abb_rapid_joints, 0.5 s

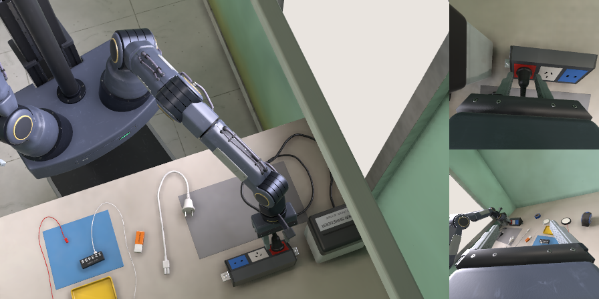R joints 58 -31 -22 137 62 88 78, 255 -306 326, 90 40 -15, 31 -86 -41, 110. L joints -14 65 -44 51 32 53 146, 718 227 67, 33 -9 -94, -26 -97 0, 46. Torso joints 473. Base. Camera 987 -111 1588, -34 23 -91, 58 82 -1
T_ROB_R: MoveAbsJ [58.1,-31.5,-21.8,137.3,61.7,88.0,77.9], vmax, fine, tool0;
T_ROB_R: g_MoveTo 110.0;
T_ROB_L: MoveAbsJ [-14.4,65.2,-43.9,50.9,32.1,53.0,146.0], vmax, fine, tool0;
T_ROB_L: g_MoveTo 46.3;
Set_torso [473.0];
Set_base [0.0,0.0,0.0];

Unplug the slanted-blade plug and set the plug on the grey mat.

T_ROB_R: MoveAbsJ [58.0,-31.4,-21.7,137.3,61.8,87.9,78.0], vmax, fine, tool0;
T_ROB_L: MoveAbsJ [-12.2,69.8,-44.6,43.8,31.0,58.1,149.0], vmax, fine, tool0;
